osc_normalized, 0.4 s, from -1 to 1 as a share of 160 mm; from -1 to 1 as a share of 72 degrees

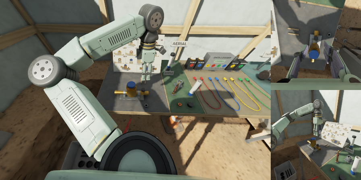R 627 -32 201, 0 0 -100, -99 -15 0, 50. Camera 233 3 522, 65 3 -76, 4 -100 0

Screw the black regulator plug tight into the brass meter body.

done
